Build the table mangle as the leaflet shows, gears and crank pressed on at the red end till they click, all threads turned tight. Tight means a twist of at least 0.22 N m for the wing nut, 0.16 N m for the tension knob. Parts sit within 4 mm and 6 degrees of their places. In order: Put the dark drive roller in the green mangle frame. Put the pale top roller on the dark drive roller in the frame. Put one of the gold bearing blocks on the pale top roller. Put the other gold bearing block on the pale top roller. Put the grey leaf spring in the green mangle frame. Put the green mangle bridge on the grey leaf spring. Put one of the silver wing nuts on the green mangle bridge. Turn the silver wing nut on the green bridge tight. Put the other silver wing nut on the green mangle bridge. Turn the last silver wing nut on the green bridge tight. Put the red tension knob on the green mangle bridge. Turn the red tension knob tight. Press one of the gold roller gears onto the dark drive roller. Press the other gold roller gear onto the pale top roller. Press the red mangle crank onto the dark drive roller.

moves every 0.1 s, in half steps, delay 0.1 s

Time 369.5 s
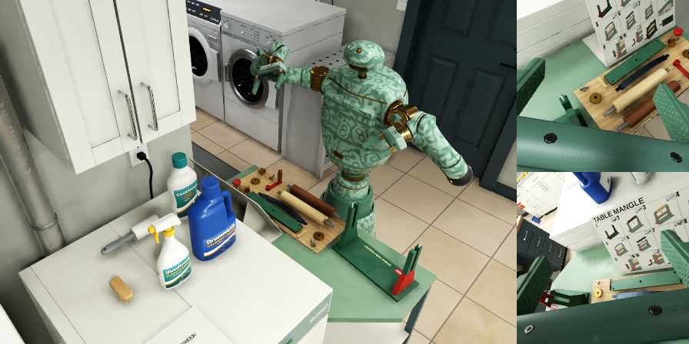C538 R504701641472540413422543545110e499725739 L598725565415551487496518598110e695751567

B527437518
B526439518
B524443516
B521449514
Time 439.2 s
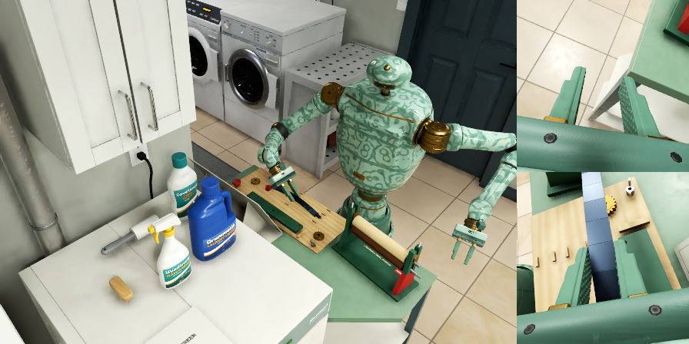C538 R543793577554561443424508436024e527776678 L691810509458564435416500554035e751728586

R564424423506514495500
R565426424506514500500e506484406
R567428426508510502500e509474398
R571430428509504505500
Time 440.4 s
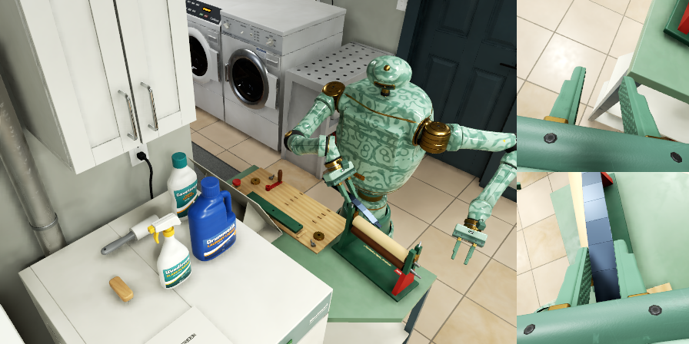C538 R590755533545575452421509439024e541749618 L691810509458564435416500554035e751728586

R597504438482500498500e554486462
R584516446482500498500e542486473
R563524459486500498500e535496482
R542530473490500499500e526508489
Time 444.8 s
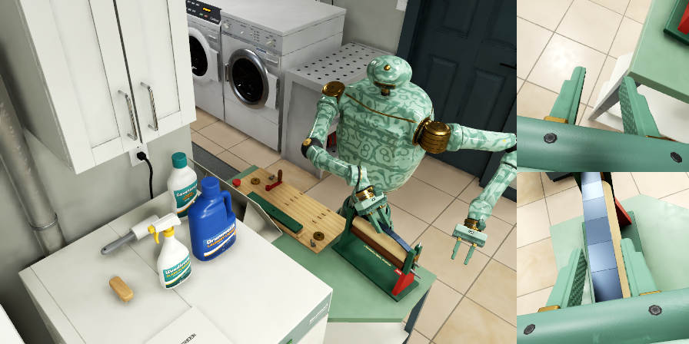C538 R616775515546567442422500438036e557752610 L691810509458564435416500554035e751728585

R498488506
R493478508
R485466516
R477454526
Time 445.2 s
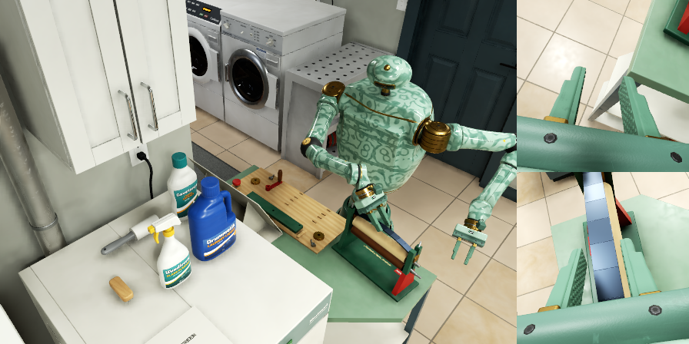C538 R615772517546567442422500438036e554751611 L691810509458564436416500554035e751728585

R462452541
R447458555503498499500
R429470568503496499500
R417484579503496499520e422510564
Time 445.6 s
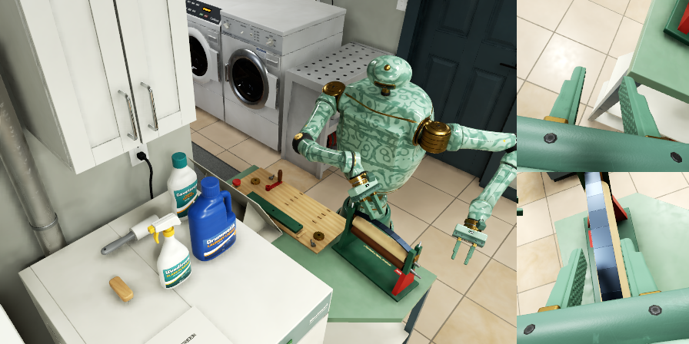C538 R606763526546567442422500438036e542748618 L691810509458564436416500554035e751728586

R411498585504494499500e424518577
R409508585505494497500
R406516580505492497500
R404526575503492497500
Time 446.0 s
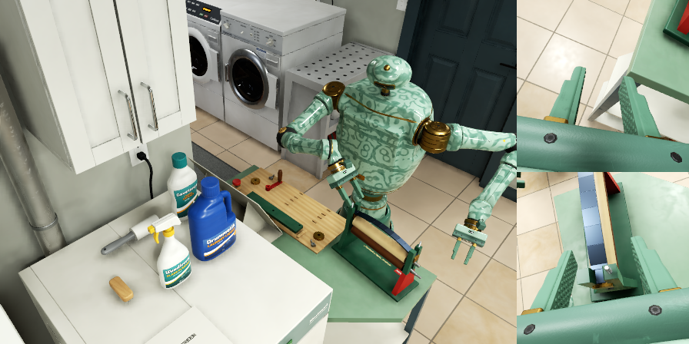C538 R590762541548568445424502435056e530751630 L691810509458564436416500554035e751728586

R401536568503490497500
R401546563501488496500
R402552560501486496500
R403556558499486496500
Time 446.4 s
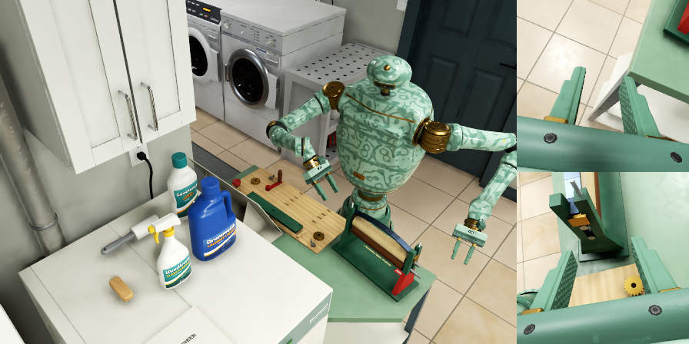C538 R570769555553568449428504431056e520755649 L691810509458564436416500554035e751728586

R403560556497484497500
R406564554495484496500
R408564555494488498500
R408564555496492499500
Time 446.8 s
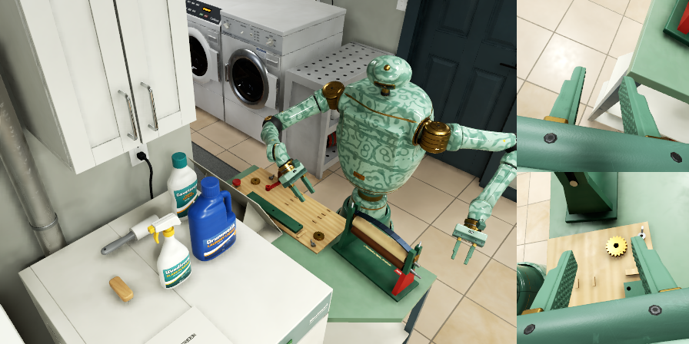C538 R547783568561564454437504422056e516758666 L691810509458564435416500554035e751728586

R408562559497498501500
R410560562497504503500
R416560560496510505500
R427560555498512506500
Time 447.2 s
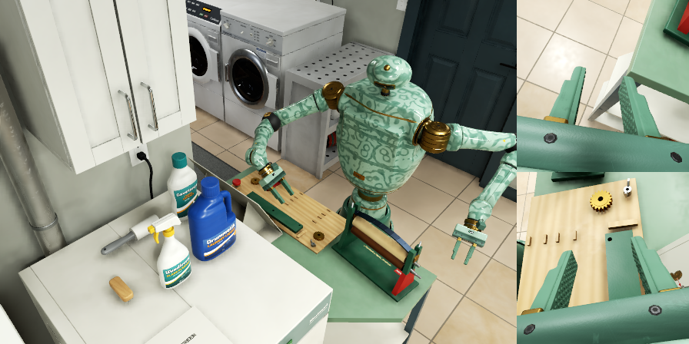C538 R528796580561564452437501422056e516759677 L691810509458564436416500554035e751728585

R443556541501510504500
R460548527499506504500
R479536514499504502500
R491524508
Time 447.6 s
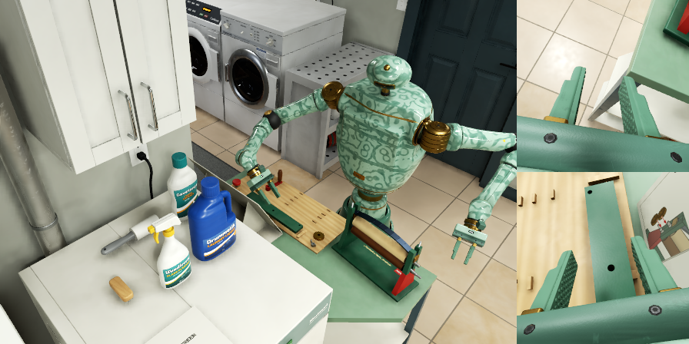C538 R517807587556564448433498426056e517761682 L691810509458564435416500554035e751728585

R499512502
hold
hold
hold
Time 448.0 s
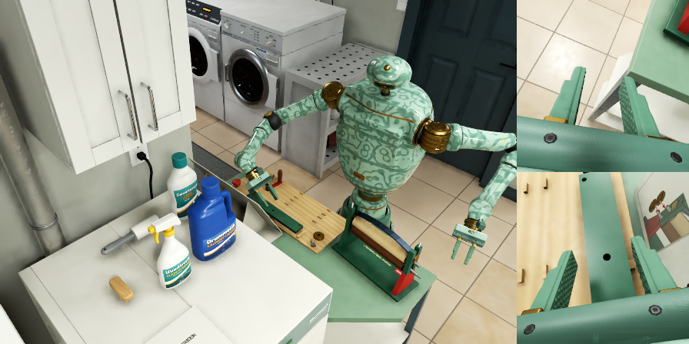C538 R517809588556565448432499427056e517762681 L691810509458564435416500554035e751728585

R503506499
R505516497
R508528494
R511534493
R511536491
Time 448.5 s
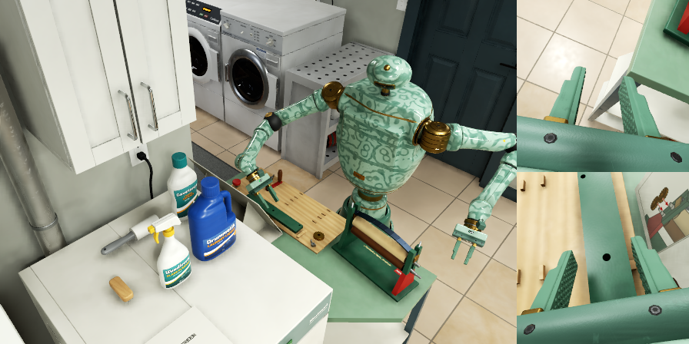C538 R518812587556565448432499427056e518763680 L691810509458564435416500554035e751728585

R509532492501500503500
R506524495
R505516497
R503508499
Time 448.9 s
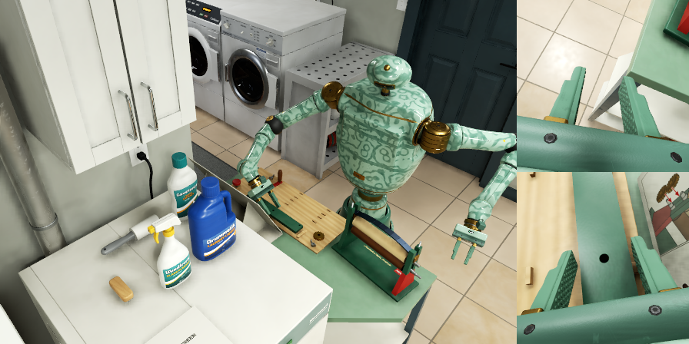C538 R519819585555565448432499427056e520766678 L691810509458564435416500554035e751728585

hold
hold
hold
R499500502500500500460
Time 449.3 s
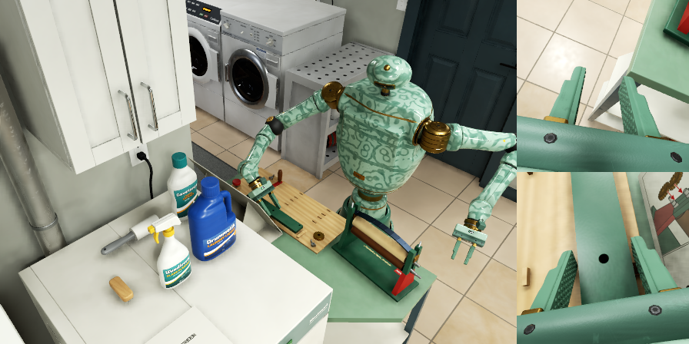C538 R520820585555565448432499427056e520766677 L691810509458564435416500554035e751728585

R499500502500500500460
R500500500500500500460
R500500500500500500490
R500496500500500500490
R500488500500500500490e502504507
R503474499e500500508
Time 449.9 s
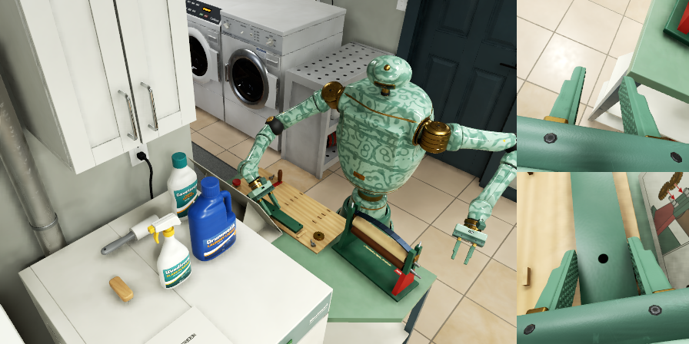C538 R520820585555565448432499427050e520766677 L691810509458564435416500554035e751728585

R511456493e493490508
R522442482498502499500
R539432468500502500500
R557428453502502501500
